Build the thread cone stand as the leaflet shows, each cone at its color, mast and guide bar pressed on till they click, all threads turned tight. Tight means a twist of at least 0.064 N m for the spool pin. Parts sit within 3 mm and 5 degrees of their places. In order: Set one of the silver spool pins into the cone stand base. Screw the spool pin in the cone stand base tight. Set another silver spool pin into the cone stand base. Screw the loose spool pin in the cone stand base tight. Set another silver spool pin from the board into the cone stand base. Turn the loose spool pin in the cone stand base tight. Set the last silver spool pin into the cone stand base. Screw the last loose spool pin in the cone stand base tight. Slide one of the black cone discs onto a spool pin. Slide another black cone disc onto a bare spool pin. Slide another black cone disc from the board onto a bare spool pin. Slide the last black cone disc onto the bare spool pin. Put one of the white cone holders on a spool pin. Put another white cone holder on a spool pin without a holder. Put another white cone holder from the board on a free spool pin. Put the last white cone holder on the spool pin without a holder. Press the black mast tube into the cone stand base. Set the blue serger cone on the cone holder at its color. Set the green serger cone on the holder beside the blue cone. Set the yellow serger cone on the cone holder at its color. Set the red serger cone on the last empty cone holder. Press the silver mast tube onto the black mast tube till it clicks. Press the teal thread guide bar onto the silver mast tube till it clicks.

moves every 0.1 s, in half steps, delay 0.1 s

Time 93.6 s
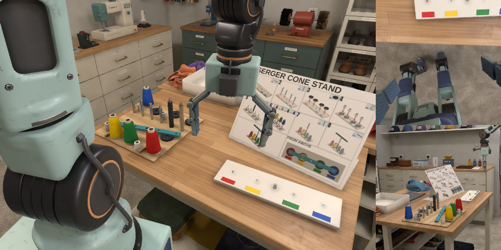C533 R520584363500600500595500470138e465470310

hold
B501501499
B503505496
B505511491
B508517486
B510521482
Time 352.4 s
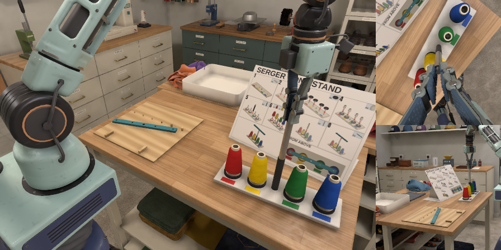C533 R561582382502600500525500403009e475494389

R500516500
R500508500
R499500498
R499498498
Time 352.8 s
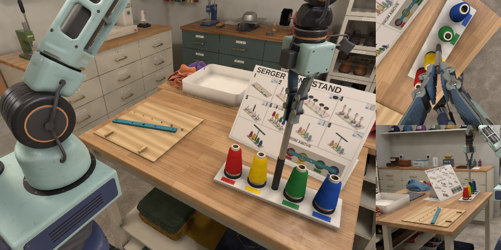C533 R561582382501600500525500403009e475494389

hold
hold
R500496500
hold
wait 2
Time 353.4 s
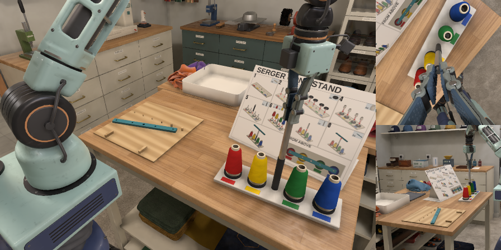C533 R561582382501600500525500403009e475494389

hold
R499498498500500500513
R499500498
hold
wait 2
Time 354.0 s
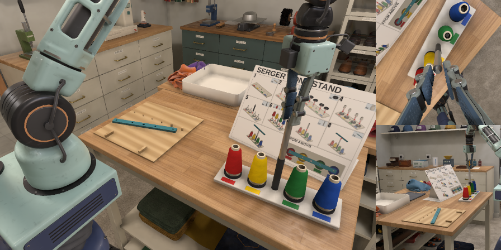C533 R561581382501600500525500403022e475493389

hold
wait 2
R500476500
R495452504
R480440516500504500500
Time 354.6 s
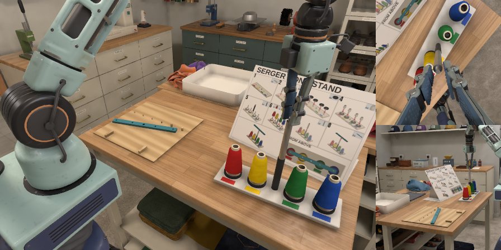C533 R561580382500600500525500403022e475493389

R458448533500506500522
R432476556500510500500
R413508571498512501500e424470517
R406530574498512501500e424476520
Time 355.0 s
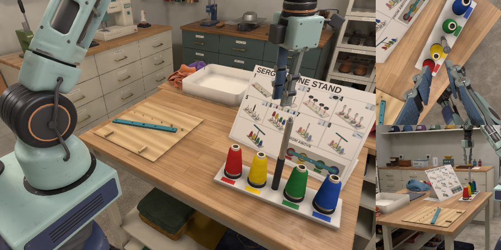C533 R555570387501600500522500402029e465487388

R404542576501512502500
R406548574501514502500
R407552573498514501500
R409554575498512501500
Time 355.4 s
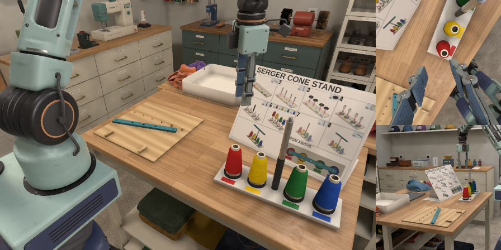C533 R535577404501600500512500401044e449482391

R409552575501512502500
R409552572501512502500e452502520
R409552572501514502500e451508526
R407554573500514500500
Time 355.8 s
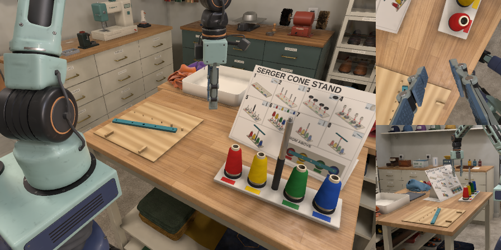C533 R513590422501600499502499400044e438481395

R407552573500512500500
R407552573501512502500
R409554575501512502500
R409554575501512502500
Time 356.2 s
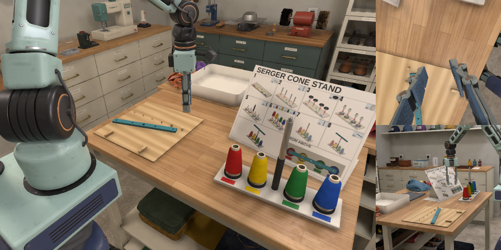C533 R493601438501600499492499400044e429484401

R407552573503512500500e451530538
R409552572502514499500
R409552572500512500500
R410552573501512502500
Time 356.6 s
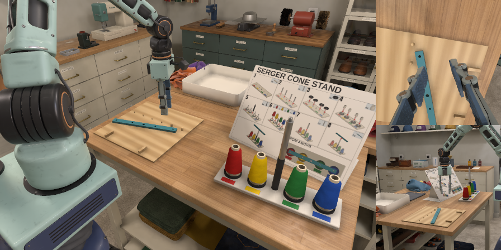C533 R473613455501600499482500402044e418491410

R412552572503512500500
R415556567503512500500
R425560559501510502500
R453556540501506502500
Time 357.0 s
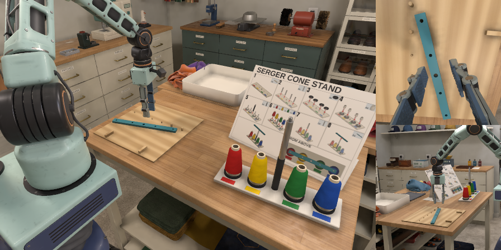C533 R454625470501600499473500404044e408501418

R478544520
R492524506503502500500
hold
hold
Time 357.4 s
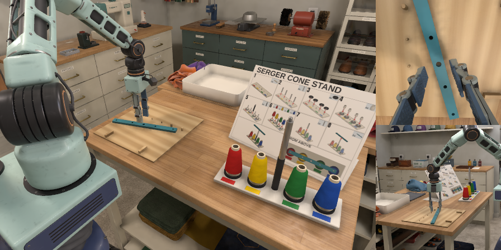C533 R447634476501600500470500405044e405508423

hold
R501516502e496514508
R500534500
R500542500
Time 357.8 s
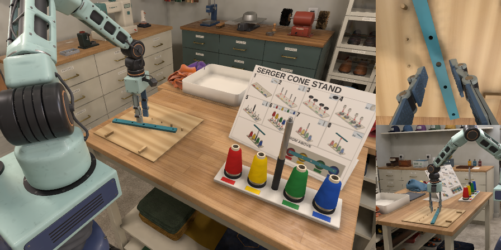C533 R447635476501600500470500405044e405509423

R500536500500500500460
R500524500500500500460
R500512500500500500460
hold
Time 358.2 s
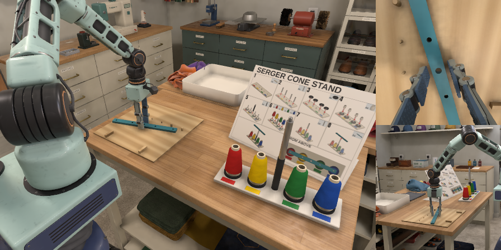C533 R447643476501600500470500405037e406513426

hold
hold
hold
R503478498
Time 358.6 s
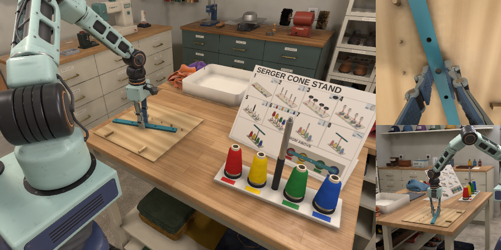C533 R447643476501600500470500405023e406513427

R508454494
R525428480
R544416465500502500500
R563416450500504500500
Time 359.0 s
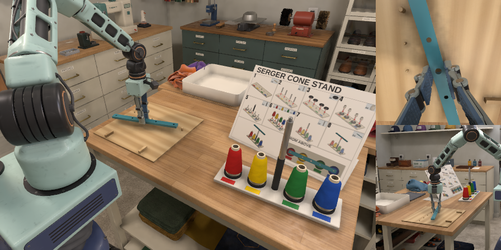C533 R450635474501600500470500405023e406507423

R574424442498506501500e529450462
R582432436
R583440434499504498500
R588442431499506498500
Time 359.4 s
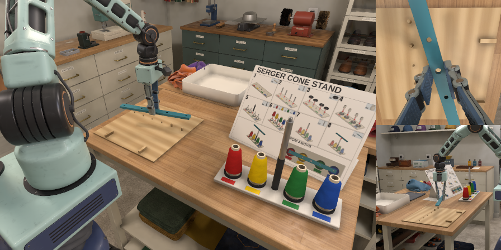C533 R464618462500600500467500406023e413495413

R588446431
R588448431497504500500
R588448431499506498500e534478476
R586446432500506500500e534482478
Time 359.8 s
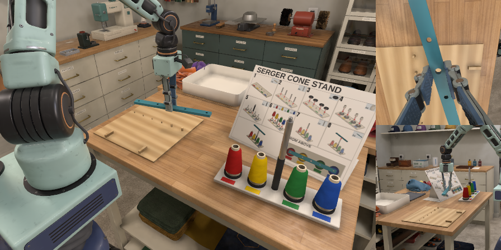C533 R483606446500600500463500407023e422487405

R588446431500506500500
R588448431
R588448431497504500500
R589448432499506498500
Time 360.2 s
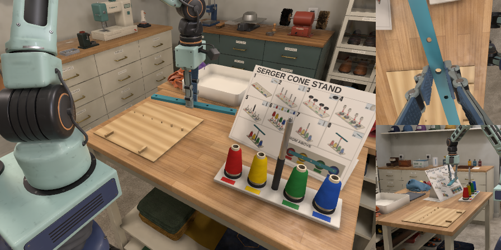C533 R500595433500600501460501408023e430483400

R588448431499506498500
R585448430500506500500
R588446431
R588448431499504498500e551512500
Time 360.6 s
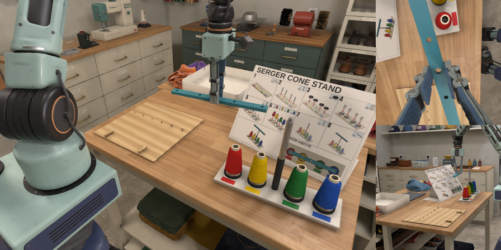C533 R521582416500600500456500410023e440482396

R586450432499506498500
R586450432499506498500
R589456429500506500500
R593466427
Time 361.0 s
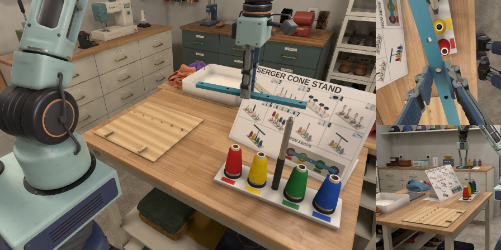C533 R539571400500600500453500412023e453485395

R589480429499504498500
R574508442499504498500
R552536459500504497500
R528548478
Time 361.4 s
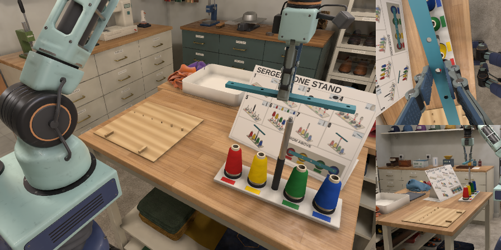C533 R558567385499600499450499414023e471492392

R509544495e510516513
R500524500
R498508501
hold
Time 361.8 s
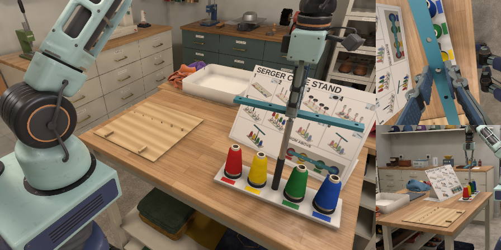C533 R561576382500600499449500414023e474496393

hold
hold
R501504502
R501508502
R500510500
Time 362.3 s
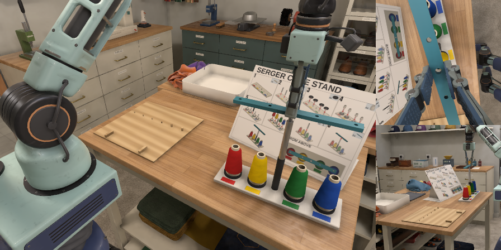C533 R561576382501600499449500414023e474496393

R500510500
R500510500
R500510500
hold
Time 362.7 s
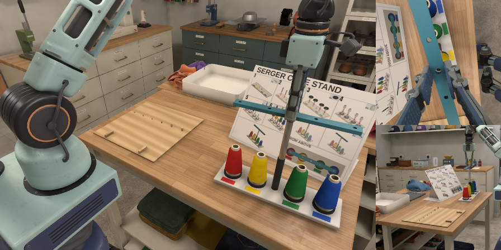C533 R561578383501600499449500414023e475496393

R500502500
hold
hold
R500508500
R499516498
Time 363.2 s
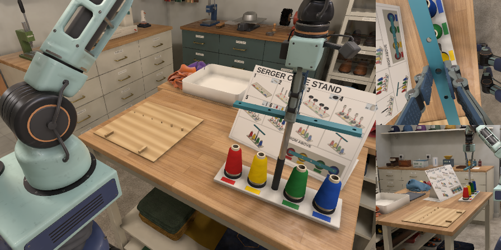C533 R561579383501600499449500414023e475496394

R500520500
R500520500
R500528500
R500534500
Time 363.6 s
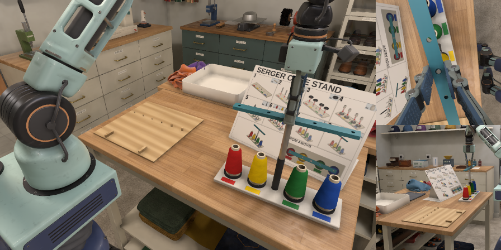C533 R561581382501600499449500414023e475497394

R501534502
hold
hold
R501524502
R501516502
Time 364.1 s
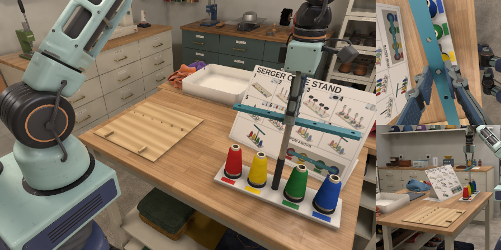C533 R561581382501600500449500414023e475497394

R500506500
R500500500
R500498500
hold
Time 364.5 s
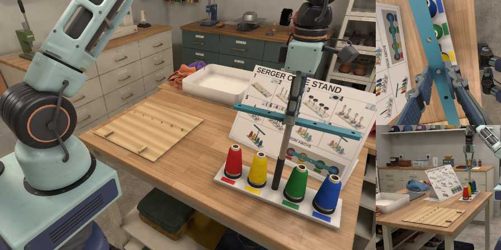C533 R561581382501600499449500414023e475497394

hold
hold
R500496500
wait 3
R500498500501500502519
R500500500
hold
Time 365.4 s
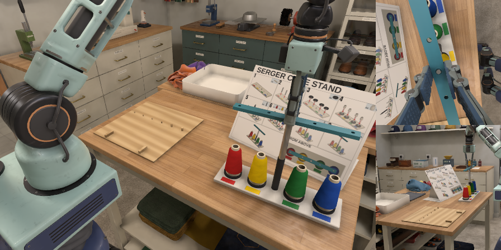C533 R562581382501600500449500414028e475496393

R498504501498500501500
hold
hold
hold
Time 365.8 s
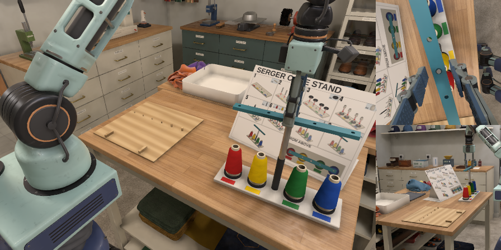C533 R561581383500600499449499414043e475497394

hold
R500482500
R499460496
R493440485
R482430471500500500540
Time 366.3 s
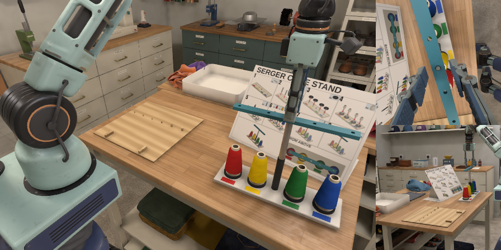C533 R561576382500600499449499414043e474496393

R468442446500500500540e471466477
R456462425500500500540e465462472
R449484410500500500540e463460466
R447498407501500502540e464464464
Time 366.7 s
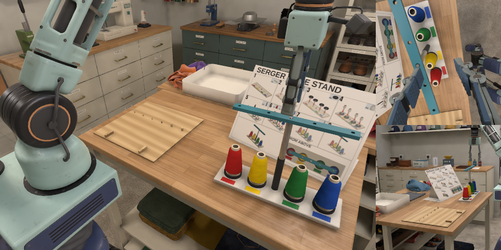C533 R554565369501600499449500414067e468488387

R449506413500500503540
R458508424498500501540
R467506442498502501536
R477502462
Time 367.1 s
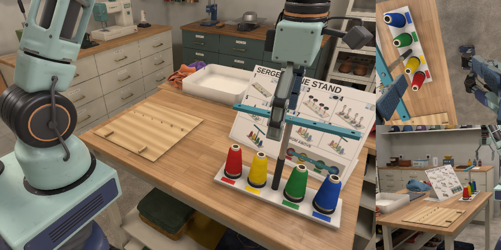C533 R543566351500600500449500414123e461481380

R491502482
hold
hold
hold
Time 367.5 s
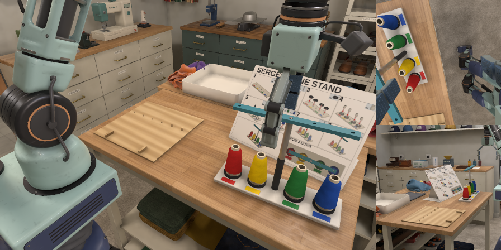C533 R541566348500600500449500414138e460480378

hold
hold
hold
hold
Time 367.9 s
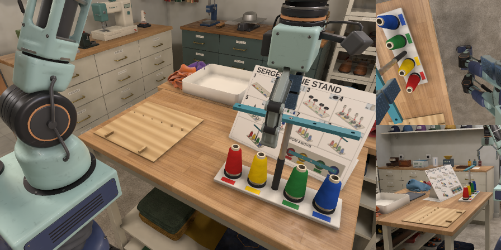C533 R541566348500600499448499414138e460480378

hold
hold
hold
hold
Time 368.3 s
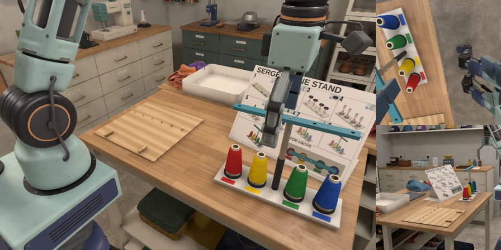C533 R541566348500600499448499414138e460480378

done
